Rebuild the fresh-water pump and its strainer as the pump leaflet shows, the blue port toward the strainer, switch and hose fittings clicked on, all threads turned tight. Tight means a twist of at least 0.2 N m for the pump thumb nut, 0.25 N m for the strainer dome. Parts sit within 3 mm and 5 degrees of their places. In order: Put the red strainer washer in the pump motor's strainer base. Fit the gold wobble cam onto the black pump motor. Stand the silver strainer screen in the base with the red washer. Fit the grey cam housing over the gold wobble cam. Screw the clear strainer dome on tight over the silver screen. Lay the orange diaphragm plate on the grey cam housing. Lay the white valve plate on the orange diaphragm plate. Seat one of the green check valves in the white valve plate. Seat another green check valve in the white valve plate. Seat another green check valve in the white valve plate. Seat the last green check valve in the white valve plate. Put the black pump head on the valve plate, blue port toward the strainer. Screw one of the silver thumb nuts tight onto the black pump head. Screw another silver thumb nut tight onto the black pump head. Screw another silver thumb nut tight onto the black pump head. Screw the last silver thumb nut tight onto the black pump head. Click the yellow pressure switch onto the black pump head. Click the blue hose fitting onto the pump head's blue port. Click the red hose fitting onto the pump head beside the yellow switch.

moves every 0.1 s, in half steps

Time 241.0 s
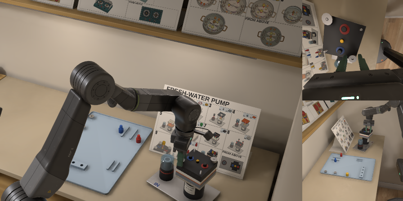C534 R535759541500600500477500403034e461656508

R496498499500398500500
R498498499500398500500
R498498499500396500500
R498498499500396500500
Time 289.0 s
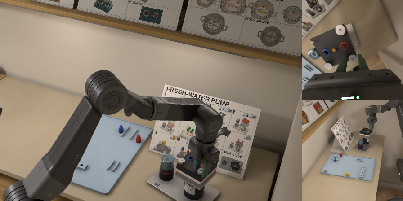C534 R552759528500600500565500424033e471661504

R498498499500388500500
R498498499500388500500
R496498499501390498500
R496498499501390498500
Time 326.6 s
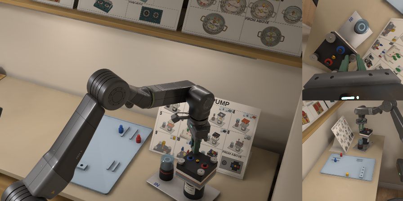C534 R549759558500600500489500599023e471668518

R496498499500602500500
R496498499500604500500
R496498499500604500500
R497498497500604500500
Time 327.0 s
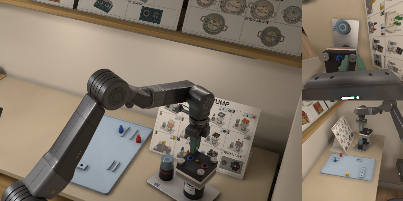C534 R549759558500600500561500579023e471668518

R497498497500604500500
R497498497500604500500
R497498497500604500500
R496498499500604500500
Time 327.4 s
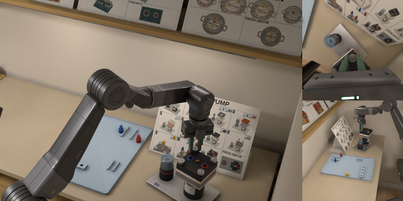C534 R549759558500600500599500514023e471668518

R496498499500604500500
R496498499500604500500
R497498497500606500500
R497498497500606500500
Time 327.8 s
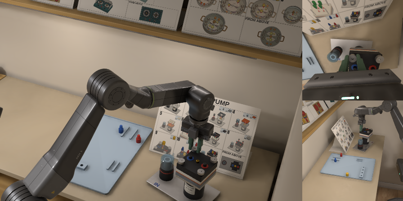C534 R549759558500600500580500440023e471668518

R496500499500604500500
R496500499500604500500
R496500499500604500500
R496500499500604500500
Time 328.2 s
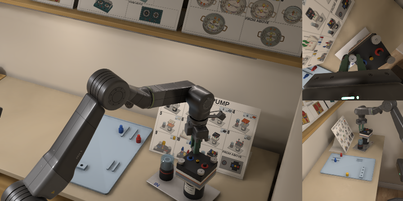C534 R549759558500600500515500401023e471668518

R496500499500604500500
R496500499500604500500
R496500499500604500500
R496500499500604500500
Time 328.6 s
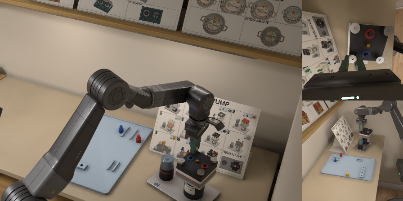C534 R549759558500600500442500419023e471668519

R496500499500604500500
R496500499500604500500
R496500499500604500500
R496500499500604500500
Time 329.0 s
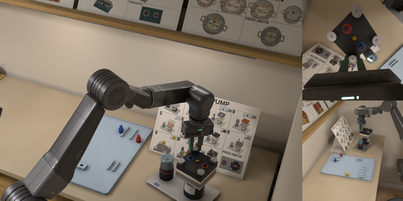C534 R549759558500600500401500483023e471668519

R496500499500604500500
R496500499500598500510
R496500499500562500500
hold
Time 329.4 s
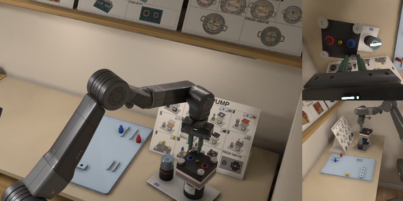C534 R549760558500600500411500546033e471668519

hold
R499496498500492500500
R499496498500454500500
R498498499502412501500
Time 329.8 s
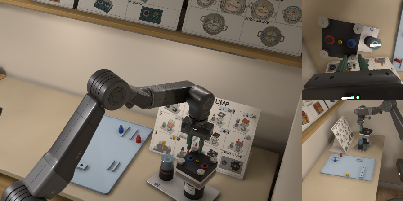C534 R549760558499600500406500534033e471668519

R498498499502392501500
R499498498501388498500
R497498497501388498500
R496498499500388500500
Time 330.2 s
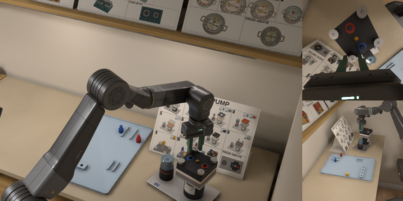C534 R549760558500600500411500455033e471668518

R498498499500388500500
R498498499500388500500
R497496497500388500500
R497496497500388500500
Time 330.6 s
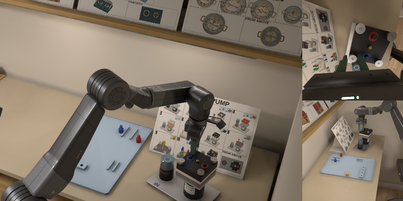C534 R549759558500600500474500404033e471668518

R497498497500390500500
R498498499500390500500
R498498499500388500500
R498498499500388500500
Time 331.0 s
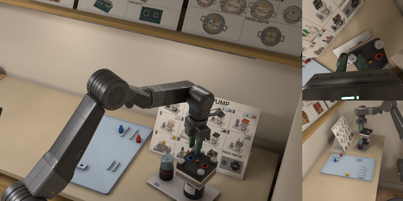C534 R549759558500600500553500415033e471668518

R497498497500388500500
R497498497500388500500
R499498498500388500500
R498498499500388500500
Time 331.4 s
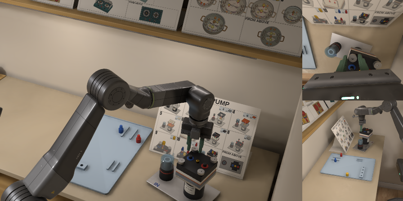C534 R549759558500600500598500483033e472668519

R498498499500388500500
R496496499501388498500
R496496499502388499500
R497498497500388500500
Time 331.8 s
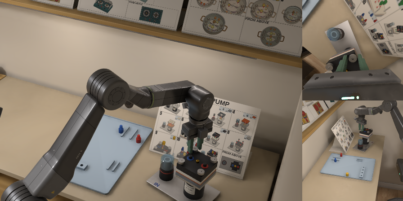C534 R549759558500600500579500561033e471668518

R499498498500388500500
R498498499500388500500
R498498499500388500500
R496498499500396500467
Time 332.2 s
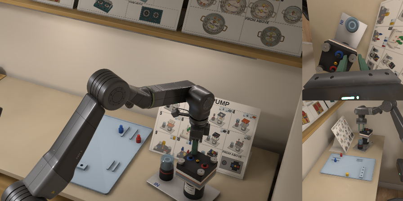C534 R549759558500600500507500600033e471668519

R497498497500434500500
R499498498500474500500
R499498498502494499500
hold
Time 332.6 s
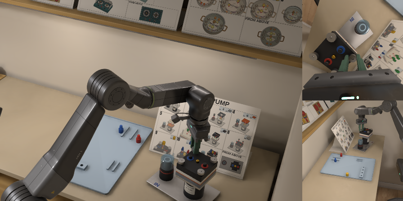C534 R549759558500600500477500597023e471668518

R498498499500500500500
hold
hold
hold
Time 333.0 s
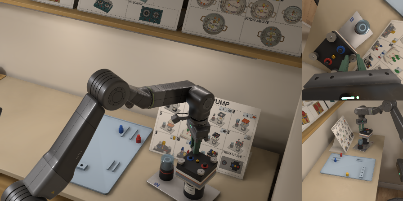C534 R549759558500600500477500597023e471668518

R498498499500544500500
R498498499500586500500
R498498499500602500500
R499498498500604500500
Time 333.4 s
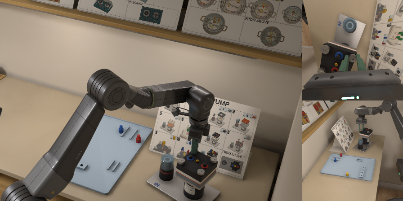C534 R549759558500600500535500593023e471668518

R499498498500606500500
R499498498498606499500
R497498497498604499500
R497498497500604500500
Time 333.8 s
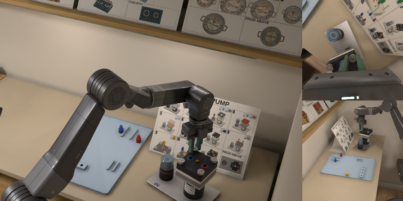C534 R549759558500600500591500541023e471668518

R497498497500604500500
R497498497500604500500
R497498497500604500500
R497498497500604500500
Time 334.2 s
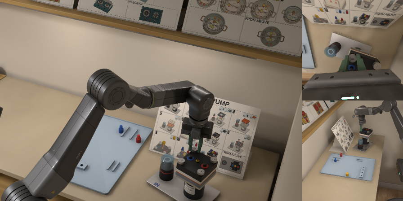C534 R549759558500600500594500466023e471668518

R497498497500604500500
R497498497500604500500
R497498497500604500500
R496498499500604500500
